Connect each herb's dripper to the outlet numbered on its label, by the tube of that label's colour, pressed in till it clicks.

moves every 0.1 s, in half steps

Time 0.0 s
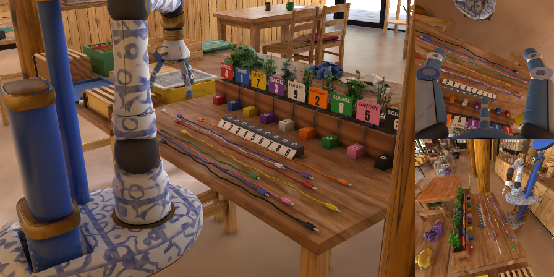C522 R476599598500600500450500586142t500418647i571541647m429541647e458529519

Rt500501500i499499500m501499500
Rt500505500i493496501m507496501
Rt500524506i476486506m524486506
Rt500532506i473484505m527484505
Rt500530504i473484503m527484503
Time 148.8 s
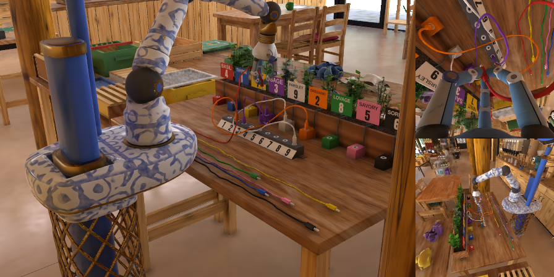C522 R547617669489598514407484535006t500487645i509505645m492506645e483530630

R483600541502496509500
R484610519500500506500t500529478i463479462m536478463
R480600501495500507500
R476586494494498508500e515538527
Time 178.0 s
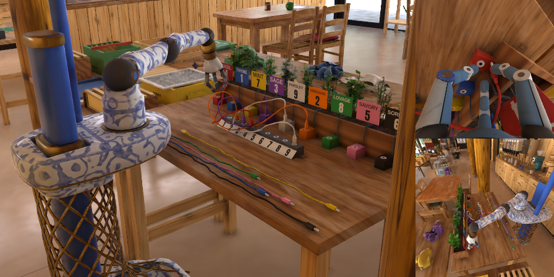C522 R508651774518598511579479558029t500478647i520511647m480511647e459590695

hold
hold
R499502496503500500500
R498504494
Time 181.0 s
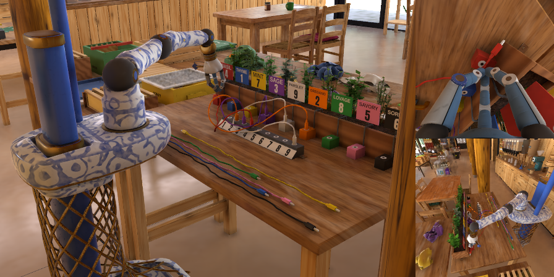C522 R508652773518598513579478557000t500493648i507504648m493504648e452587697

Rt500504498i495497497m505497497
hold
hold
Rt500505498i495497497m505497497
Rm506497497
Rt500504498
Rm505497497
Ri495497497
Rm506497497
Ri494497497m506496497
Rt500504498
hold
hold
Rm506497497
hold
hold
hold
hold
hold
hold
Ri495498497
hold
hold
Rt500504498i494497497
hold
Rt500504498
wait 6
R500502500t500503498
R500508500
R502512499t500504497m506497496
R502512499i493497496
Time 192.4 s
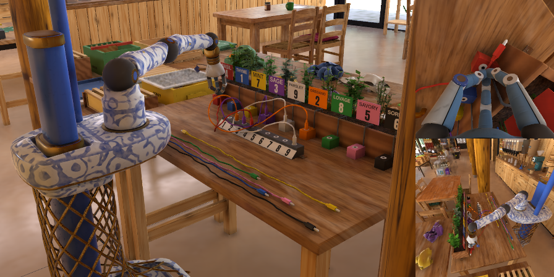C522 R509656773512598514580482557000t500498646i506505647m496506648e458590695

hold
Rt500535472i459474454m542472452
R500498500
R500496500t500535471m542472451
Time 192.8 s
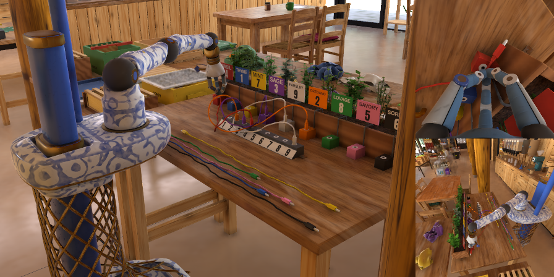C522 R509656773512598514580482557000t500498647i506505648m496506648e458590695

R500494500t500536471i458474453
R500494500
hold
Rt500536470
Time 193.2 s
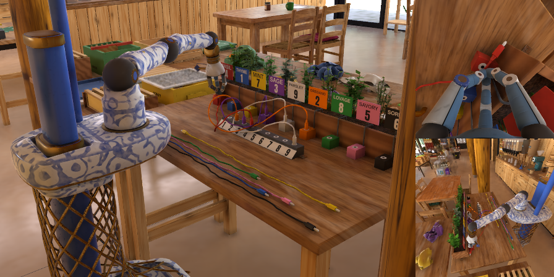C522 R509655773512598514580482557000t500498647i506505648m496506648e459590695

hold
R500498500t500498500i498498499m500497499
Rt500497500i499498499
Rt500497499m500498498
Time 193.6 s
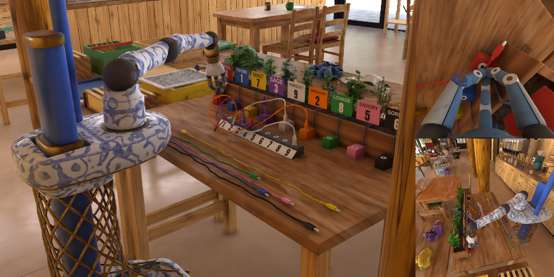C522 R509655773512598514580482557000t500494648i507505649m494506649e459590695

Rt500505496i491495494m508494494
Rt500511493i484491489m515491489
Rt500507496i489494494m510494494
R497498500500500497500t500504498i494497497m505496497
R493494495501500492500t500503498
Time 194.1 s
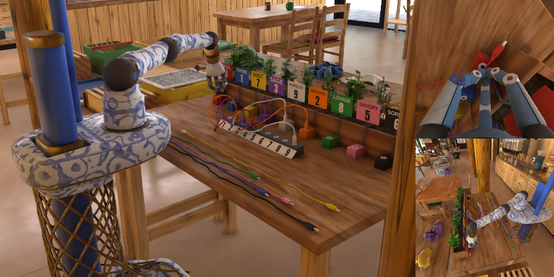C522 R509655773513598514580481557000t500494646i507504648m494505648e457589696

R488490492503502485500
R485486486505504478500i494497497
R490486482503504473500e391476514
R497488479502504469500
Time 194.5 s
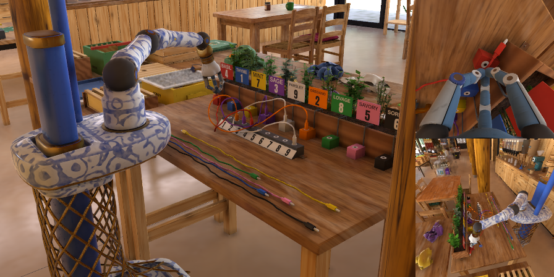C522 R507653771526595517578469555000t500493646i507504648m494504648e437582700

R508492475504504468500i494498497
R515496471504504468500
R521498472502504469500
R523500475502504472500
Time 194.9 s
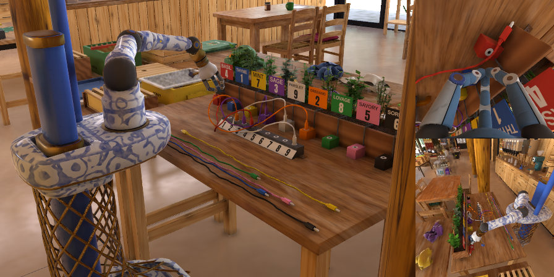C522 R510652766545588518571453552000t500493646i507504648m494504648e421582700

R520502480502502477500
R515502484501502480500
R512500490500502487500
hold
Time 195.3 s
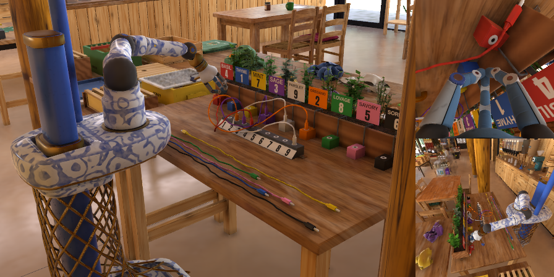C522 R514652762559579518563441550000t500493646i507504648m494504648e416585700

hold
hold
hold
Rm505497497 B500506500
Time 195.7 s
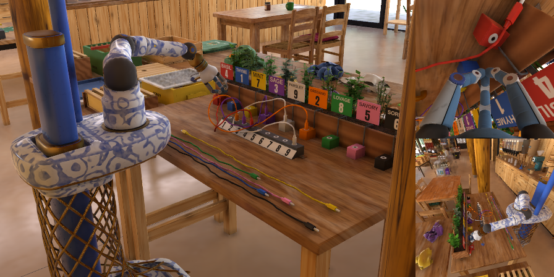C522 R514652762559579518563441550000t500493646i507504648m494504648e416585700

B500516500
B500526499
B500533499
Rt500503498 B500537499
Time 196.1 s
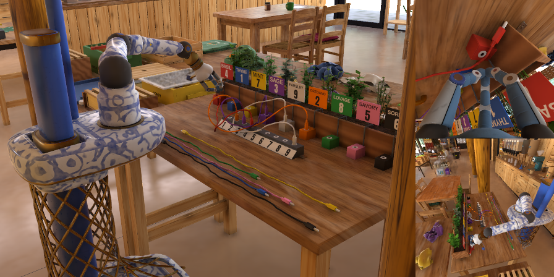C522 R508652771559579518564441550000t500493646i507504648m494505648e410585708

Ri495497497 B500537500
B500534500
B500526499
Ri495498497 B500516499
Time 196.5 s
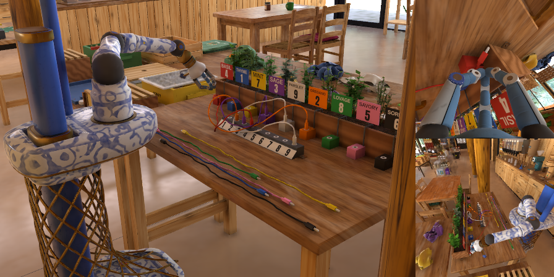C522 R500652782559579517564441550000t500493646i507504647m494504648e402585719

hold
hold
hold
hold
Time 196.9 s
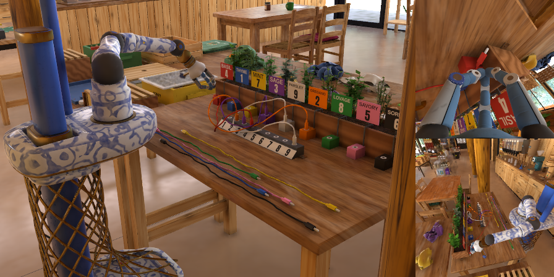C522 R500652782559579517564441550000t500493646i507504647m494504648e402585720

hold
Rt500486500i505504499m494503499
Rt500483499
Rt500482500i504503500m495502500
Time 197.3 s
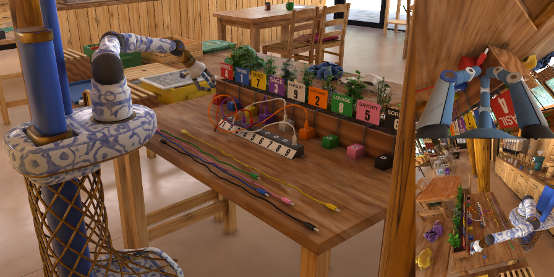C522 R500652782559579518564441550013t500480645i510507646m490506646e402585720

Rt500484501
hold
Ri500499500m501500500
Ri499499500
Rt500501500i499499500m501499500
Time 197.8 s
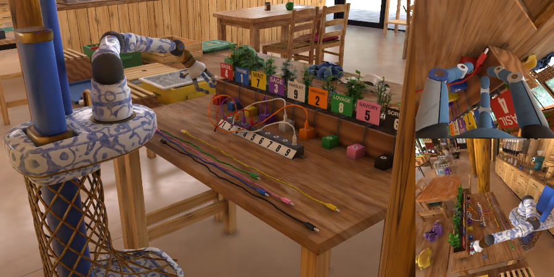C522 R500652782559579518564441550023t500467647i511507647m489507647e402585720

Rt500501500i499499500
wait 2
R504514505
R508526509502500499500
R513530509
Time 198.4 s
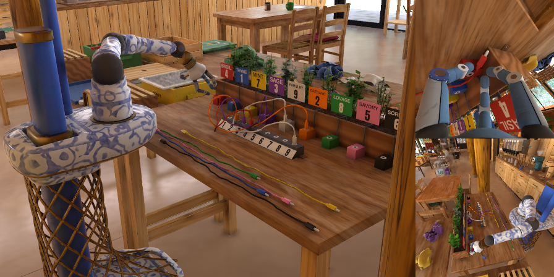C522 R501655783559579518563441550021t500468647i510506647m489506647e403588721

R517526507
R518524503
R515520503
R511516504
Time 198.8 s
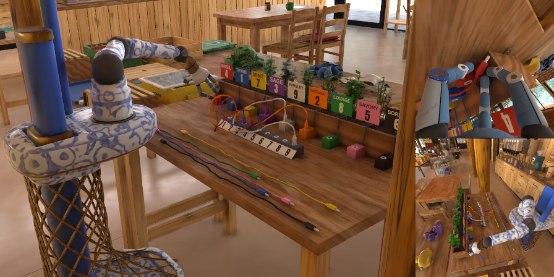C522 R505660784560578518563441550021t500468647i510506647m489506647e407591721

R511512504
R507508502
Ri501503501
Ri502505502m501501499
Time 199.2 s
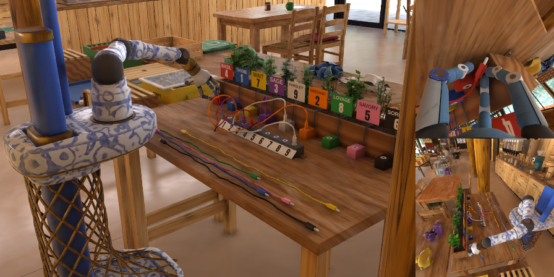C522 R506661785560578518563441550019t500468647i509504646m489505647e409593721

Ri503508503
Rt500505501i503506502m502500500
Rt500503502m501499500
Rt500503502
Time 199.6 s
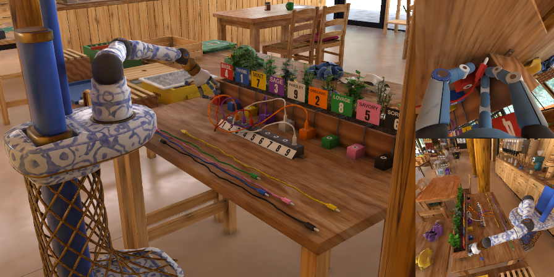C522 R506662785559578518563441550018t500471647i509504646m491506646e409592721

Rt500504501i502505502
Rt500504501i502504502
Rt500504501
Rt500504501i502503502
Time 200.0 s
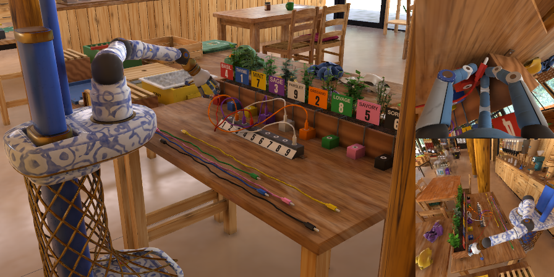C522 R506662785559578518563441550014t500475649i509504646m491505646e409592721

Rt500505500
Rt500507499
Rt500507499i501503501
Rt500507499
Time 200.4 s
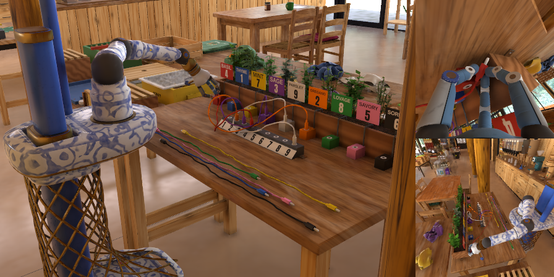C522 R506662785559578518563441550011t500479650i509504646m491506646e409592721

Rt500508498
Rt500510497i501502501m501498501
Rt500512495i501501500m501496500
Rt500513495m502495500
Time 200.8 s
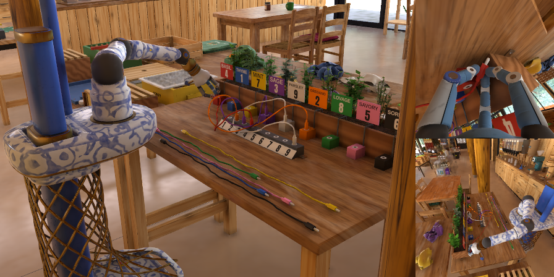C522 R506662785559578518563441550010t500481650i509505646m492506647e409592721

R501496502i501499500m501494499
R491484492501500504500t500513494i501498500m501494498
R479474481501500510500
R466470466500502518500t500509497e476444494
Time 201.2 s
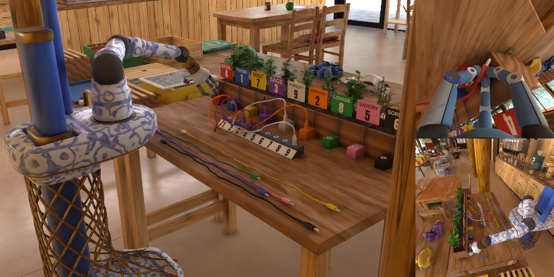C522 R504659783557580519565443550011t500483649i509507646m491507648e407588721

R464472455500502524500m503493497
R467484449501502531500t500509497i500497499
R474494446500502534500t500510496
R478500445500502537500t500511495
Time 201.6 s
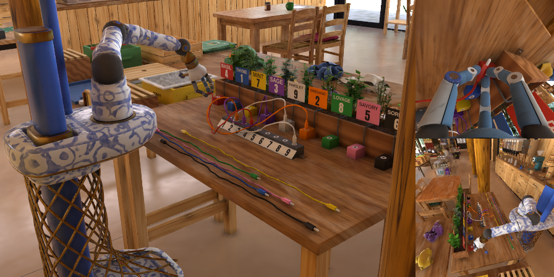C522 R496656773540590519576456548011t500483650i510507646m491507648e406573719

R480500446500502537500t500512495i499497500
R483502446501502538500e545456488
R483502446501502538500e548464488
R483504446501500538500e552468487
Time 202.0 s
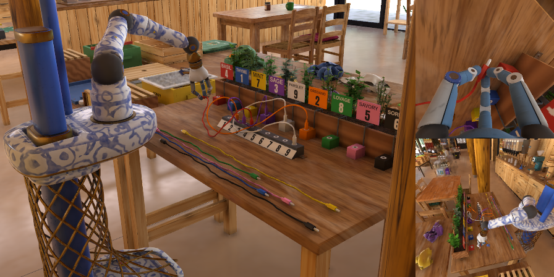C522 R491657762515597520585477547010t500484649i509507647m490507648e414563716

R483504446501500538500e554472485
R481504445503502537500e555478487
R483506446503502537500
R481514450503502537500
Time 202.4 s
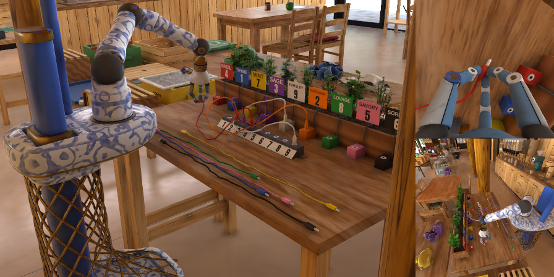C522 R486658751490597523589499546010t500484649i509508647m490507648e425558713

R479524455503502537500
R481530466504500529500
R483532478503500521500
R491528489
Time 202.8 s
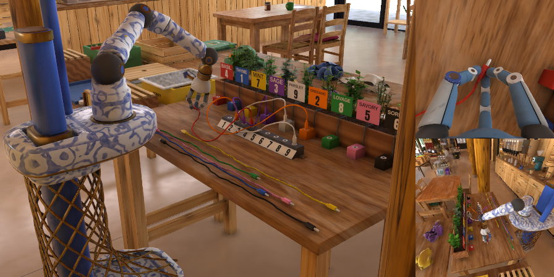C522 R482663744470592525588516545010t500484649i509508647m490507648e435560712

R497520497501500504500
R500512500
R500506500
R500502500
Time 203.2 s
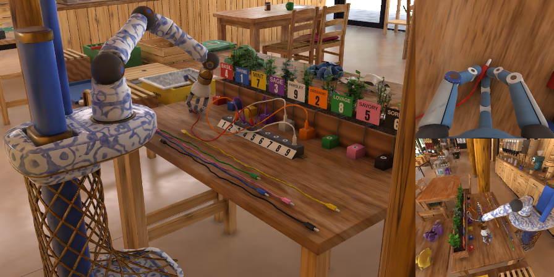C522 R481667743468591526587517546010t500484649i509508647m490507648e436561712

hold
hold
Rt500496499i503502500m497502500
hold
Rt500496499
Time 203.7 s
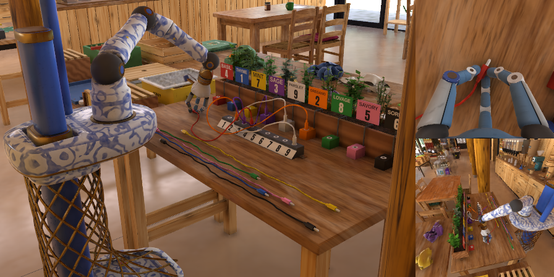C522 R481667743468591526587517546014t500481648i510508647m489508648e436561712

Rt500496499i503502500m497501500
Rt500496499i503502500m496501500
Rt500495500i504502500m496501500
Rt500493500m495502501
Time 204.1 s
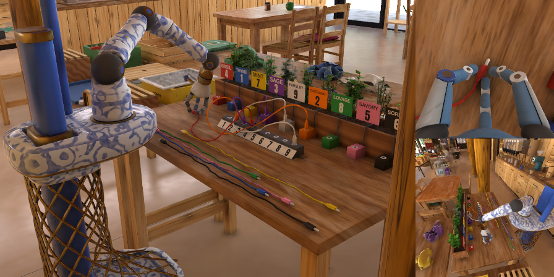C522 R481667743468591526587517546022t500476647i514511647m487509647e436561712

Rt500492501m494503502
Rt500492500
Rt500494500m496503502
Rt500496500m497503502
